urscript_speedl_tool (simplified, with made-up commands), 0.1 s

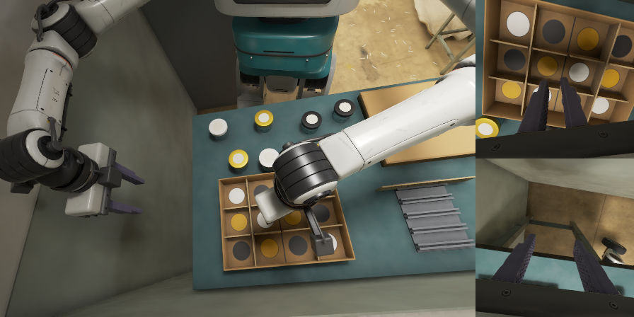R -322 487 113, 0 100 0, -9 0 100, 63. L 42 521 80, -1 100 -1, -91 -1 -42, 20. Base. Camera 1425, -13 92 37, 99 14 0

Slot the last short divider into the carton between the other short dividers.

right: speedl(in_tool([0.000, 0.000, 0.000, 0.00, 0.00, 0.00]), a=5)
right: rq_move(130)
left: speedl(in_tool([0.116, -0.271, -0.008, -0.03, 0.00, -1.07]), a=5)
left: rq_move(215)
set_base([0.000, 0.000, 0.00])
